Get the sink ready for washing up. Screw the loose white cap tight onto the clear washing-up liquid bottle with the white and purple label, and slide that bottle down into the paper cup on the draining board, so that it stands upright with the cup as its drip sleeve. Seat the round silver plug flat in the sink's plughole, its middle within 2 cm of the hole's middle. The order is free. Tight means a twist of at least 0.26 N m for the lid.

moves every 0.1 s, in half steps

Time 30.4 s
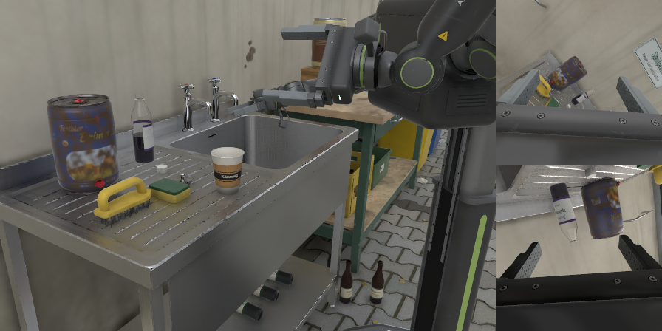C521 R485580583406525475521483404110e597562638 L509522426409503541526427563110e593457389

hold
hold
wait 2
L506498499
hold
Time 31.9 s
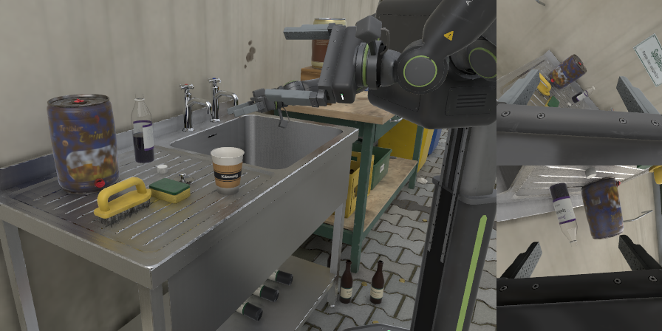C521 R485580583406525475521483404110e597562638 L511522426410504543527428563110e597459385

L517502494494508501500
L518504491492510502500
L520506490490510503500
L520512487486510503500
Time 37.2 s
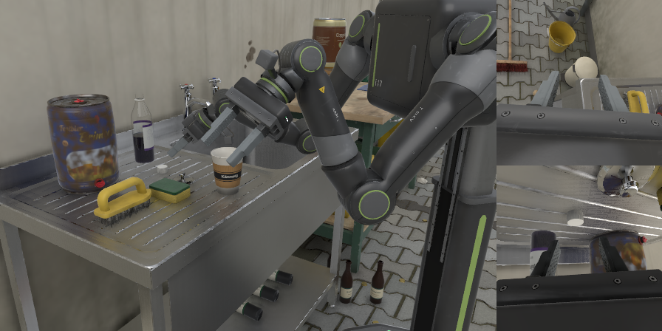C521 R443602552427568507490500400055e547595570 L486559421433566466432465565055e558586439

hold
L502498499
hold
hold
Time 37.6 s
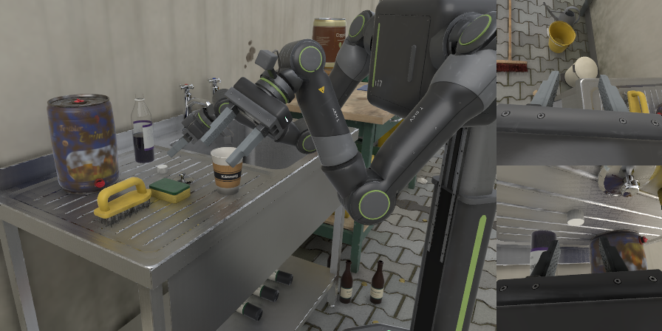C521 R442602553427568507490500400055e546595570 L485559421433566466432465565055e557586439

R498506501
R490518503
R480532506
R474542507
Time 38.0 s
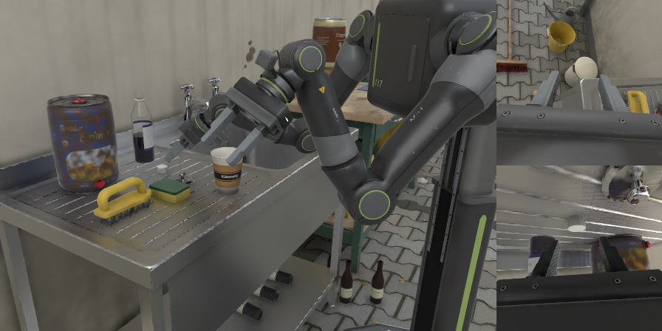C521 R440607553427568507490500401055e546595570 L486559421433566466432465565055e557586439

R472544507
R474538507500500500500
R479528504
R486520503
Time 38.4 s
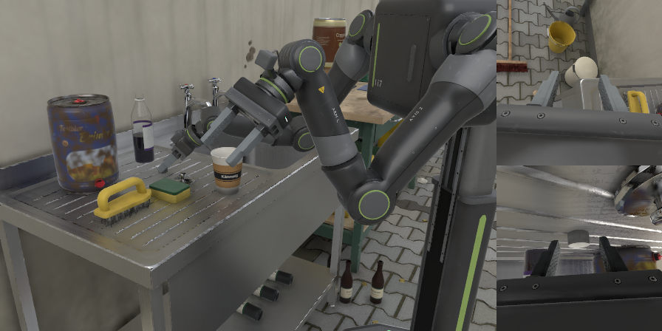C521 R434616555427568507490500401055e543593570 L485559421433566466432465565055e557586439

R490512503
R496504500
R500500500
hold
R503498501500500500471
hold
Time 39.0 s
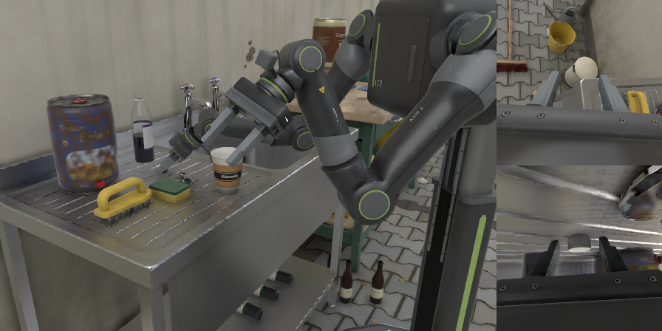C521 R432618555427568507490500401055e542593570 L485559421433566466432465565055e558586439

hold
R502498499
hold
hold
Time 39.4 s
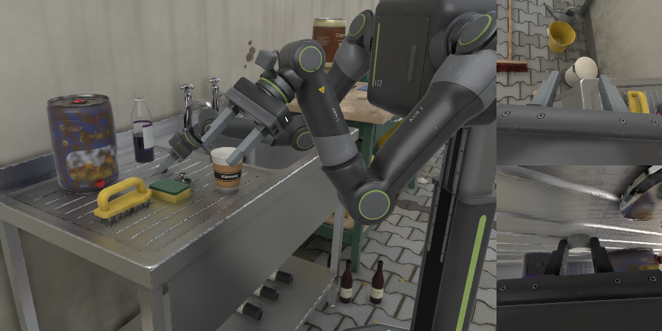C521 R432618555427568507490500401030e542593570 L485559421433566466432465565055e557586439

hold
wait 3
R502488499 L496498509503498501500
R502476499 L489496522509496500500
R496458502499500498500 L475494542515494499500
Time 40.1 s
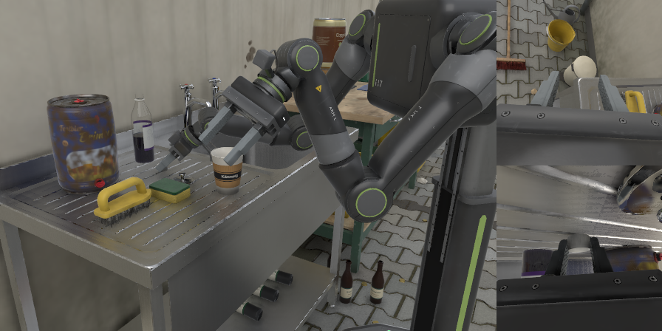C521 R432615555427568507490500401030e542592570 L484559423434567467431463563055e556585441

R491440505500500496500 L461492560521490498500
R484420508500498496500 L449488576528486497500
R480406508501498493500 L441488587532484497500
R478400509500498491500 L440488589532484497500
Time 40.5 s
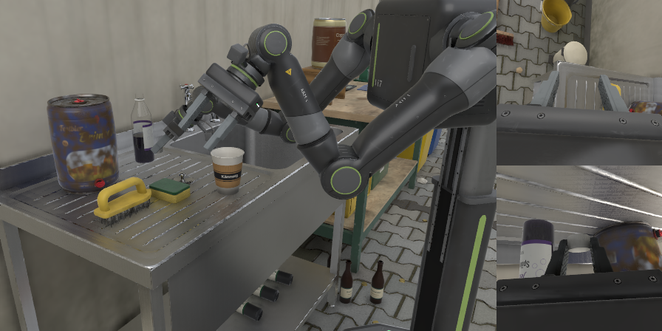C521 R429602556429570507491500400030e533586573 L474557437438574473426455550055e547577453

R478398509500498491500 L443484590533484494500
R478396509500498491500 L448482592532482492500
R476396510500498491500 L453480592531482491500
R477398516500498491500 L457478592532482488500
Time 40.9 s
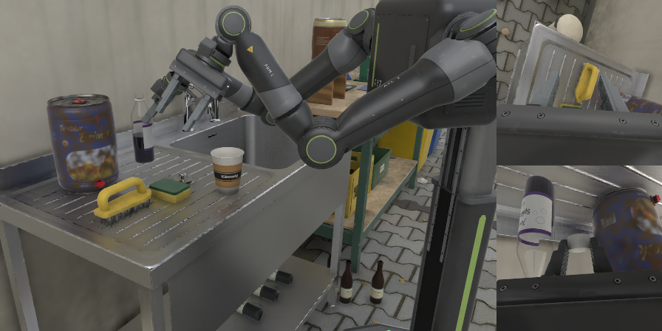C521 R422577559435576505492501400030e519572576 L460554460446583485417450525055e537564461

R478402523500500491500 L465474590531482486500
R478408532500500491500 L475472587528482485500
R476418541499500489500 L482468583528482484500
R476442553499500489500 L490466582528482481500
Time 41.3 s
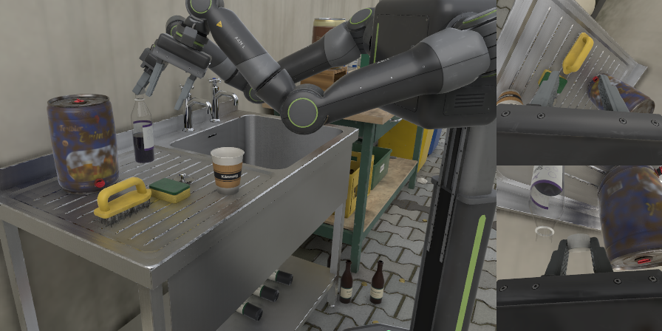C521 R416558566441581505493501400030e508554579 L453548479458590497409458503055e529547465

R477470559499500489500 L497464578527482479500
R481498555497500490500 L506464573527482477500
R486514543498500492500 L512462571525482478500
R493518526 L514464562523484479500
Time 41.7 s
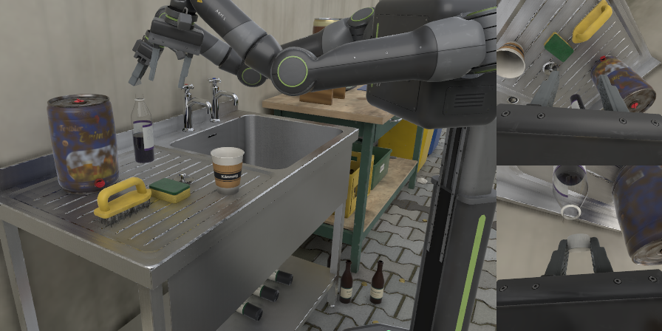C521 R411556578448585503493500400030e505544584 L452541497473596510405475483055e525529468

R498514510 L513468552520486483500
R503508501500502500500 L513478534514490488500
L510486520508494494500
L509492509505496497500
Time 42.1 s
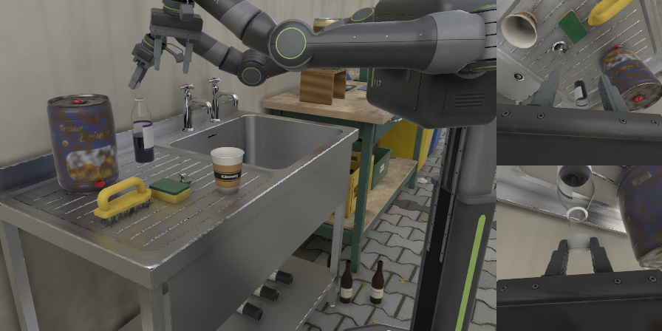C521 R411559580448586504492500400030e505544584 L454536505481597518405487473055e524518470

L507496501
L505500497
hold
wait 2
R505496497 L507498496
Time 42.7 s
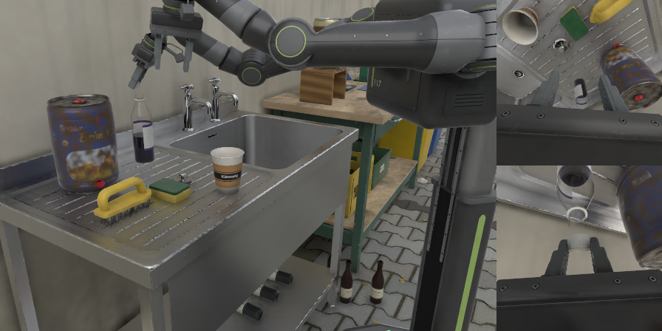C521 R410559579448586504492500400030e505544584 L454536506482596519405487472055e524518470

R507496496 L509498495
hold
hold
hold
R506506499
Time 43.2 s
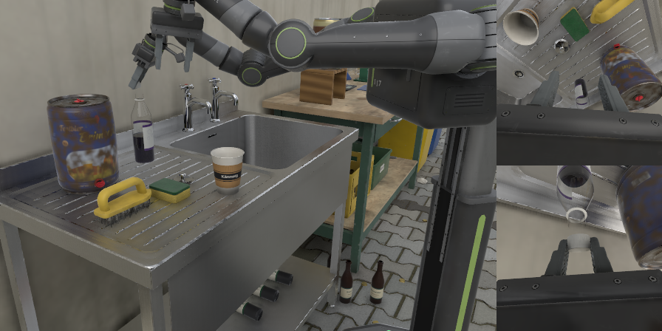C521 R411559579448586504492500400030e505545584 L454536506482596519405487472055e524519470

R508516498 L506498499
R508518498
R506512499
R511506499
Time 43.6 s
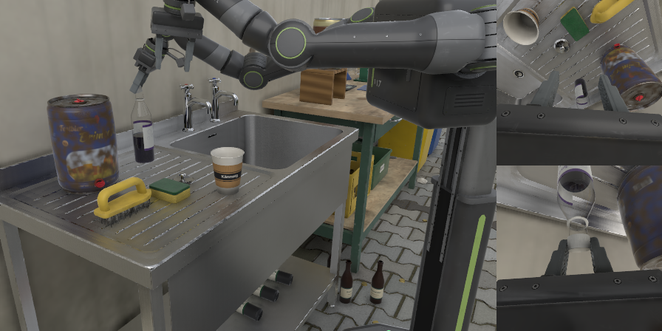C521 R412562579448586504492500400030e506547585 L454536506482596519405487472055e524519470

R516500496
R514498497501500506500
R508500498501500515500
R506502499502500526500
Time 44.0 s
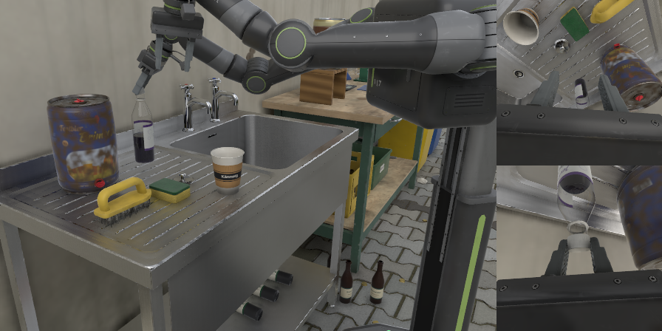C521 R413563579444583504492500400030e509552587 L455536506482596519405487472055e524519470

R504504500503500532500
R502508499504500529500
R501508497502500521500
R501504497
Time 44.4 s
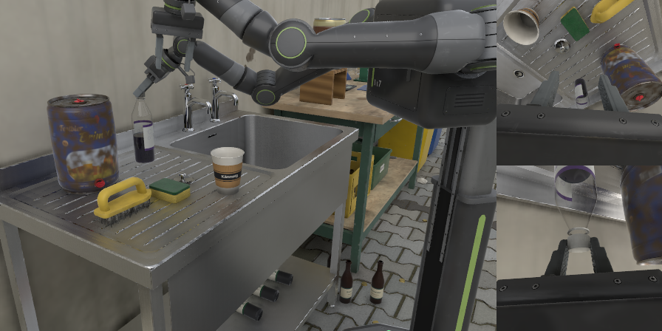C521 R413565579428569506492500400030e516562591 L455536506482596519405487472055e524519470

R501502497499500503500
hold
R504502498
R504502498500500500540
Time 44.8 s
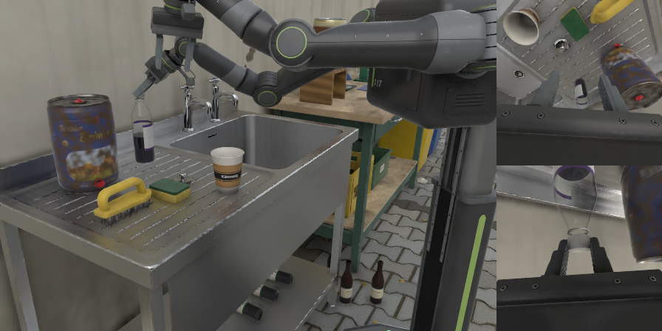C521 R413565579427568506492500400030e517562591 L455536506481596519405487472055e524519470

R504502498500500500540
R504502498499500498540
R504502498499500498540
R504502498499500498540
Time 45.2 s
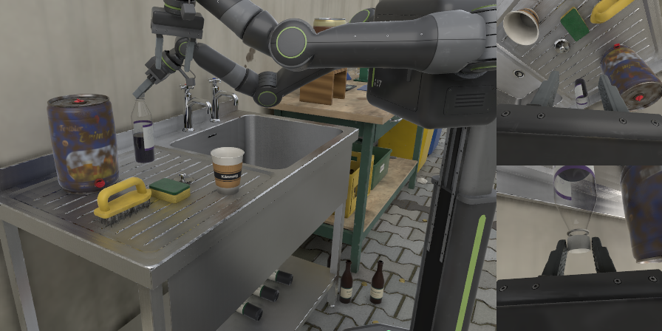C521 R413565579427568506492500400042e517563591 L455536506481596519405487472055e524519470

R502496499500500500540
R504494498500500500534
hold
hold
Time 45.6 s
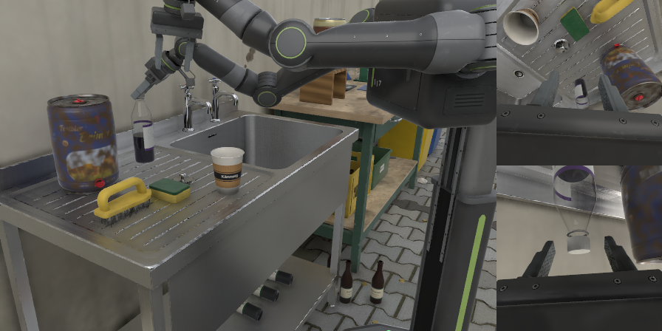C521 R413565579427568505492500400072e517562591 L455536506481596519405487472055e524519470

hold
hold
hold
R504498498
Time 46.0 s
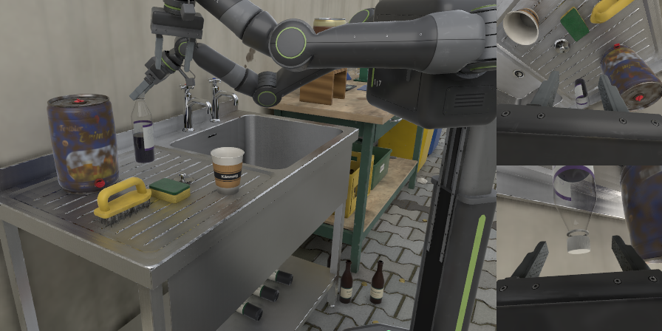C521 R413565579427568505492500400091e517562591 L454536506482596519405487472055e524519470

R506504499502500504500
R510516497501500506500
R514530497501500511500
R514544497501500515500
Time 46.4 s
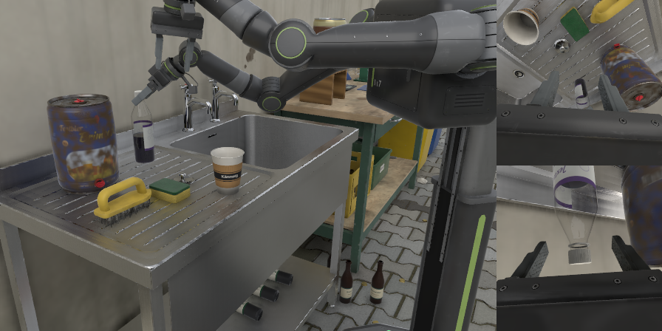C521 R415570579423564506492500400091e520567592 L455536506482596519405487472055e524519470

R508558498502500513500
R499564498501500511500
R490564498
R488564499500500504500
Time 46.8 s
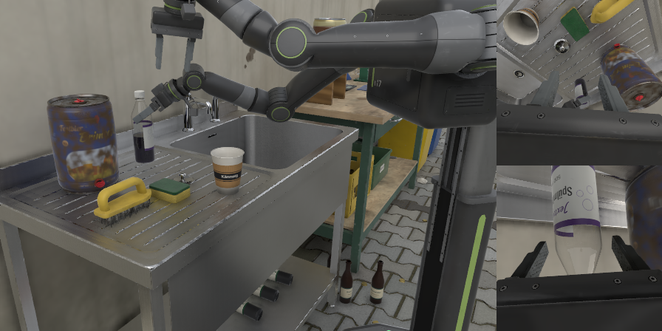C521 R413585579419558506492500400091e526575590 L455536506482596519405487472055e524519470

R491554500
R493542499501500502500
R496524500
R499514498
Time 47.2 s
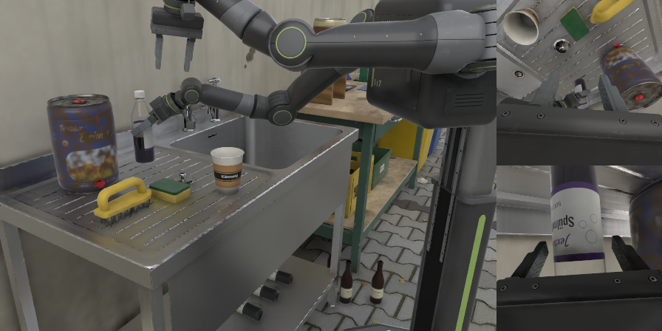C521 R411593579418557506492500400091e527577588 L454536506481596519405487472055e524519470

hold
hold
R504496498500500500466
hold
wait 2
